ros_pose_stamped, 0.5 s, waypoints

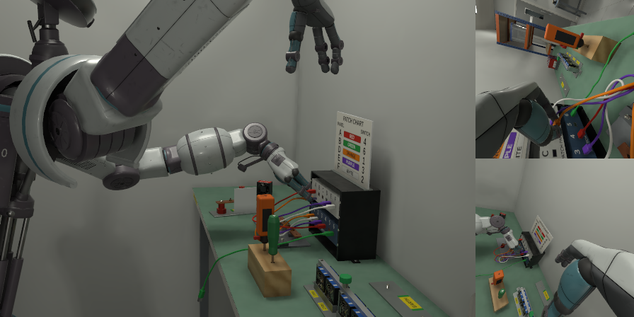R 500 -334 1457, 0 0 -100, 100 0 0, 119, tips 21 -14 152, 30 130 154, 6 130 155. L 830 -108 1052, 51 -45 -73, 55 82 -13, 0, tips 22 -44 153, 25 -72 155, 9 -56 78. Base. Camera -442 -1000 1470, 72 67 -19, 69 -73 2
right_pose: {position: {x: 0.5003, y: -0.3338, z: 1.4567}, orientation: {x: 0.707, y: 0.707, z: -0.002, w: 0.000}}
right_gripper: {position: 0.1190}
right_thumb: {thumb_x: 0.0213, thumb_y: -0.0136, thumb_z: 0.1519}
right_index: {index_x: 0.0300, index_y: 0.1296, index_z: 0.1536}
right_middle: {middle_x: 0.0057, middle_y: 0.1303, middle_z: 0.1545}
left_pose: {position: {x: 0.8295, y: -0.1079, z: 1.0516}, orientation: {x: 0.248, y: 0.896, z: -0.162, w: 0.332}}
left_gripper: {position: 0.0000}
left_thumb: {thumb_x: 0.0216, thumb_y: -0.0437, thumb_z: 0.1532}
left_index: {index_x: 0.0247, index_y: -0.0721, index_z: 0.1548}
left_middle: {middle_x: 0.0090, middle_y: -0.0559, middle_z: 0.0782}
base: {forward: 0.0000, left: 0.0000, turn_left: 0.000}

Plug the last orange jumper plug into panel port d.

right_pose: {position: {x: 0.5001, y: -0.3337, z: 1.4565}, orientation: {x: 0.707, y: 0.707, z: -0.001, w: 0.000}}
left_pose: {position: {x: 0.8441, y: -0.1181, z: 1.0434}, orientation: {x: 0.252, y: 0.895, z: -0.161, w: 0.332}}
left_thumb: {thumb_x: 0.0242, thumb_y: -0.0585, thumb_z: 0.1488}
left_index: {index_x: 0.0265, index_y: -0.0571, index_z: 0.1500}
left_middle: {middle_x: 0.0090, middle_y: -0.0559, middle_z: 0.0781}
base: {forward: 0.0002, left: 0.0000, turn_left: 0.000}
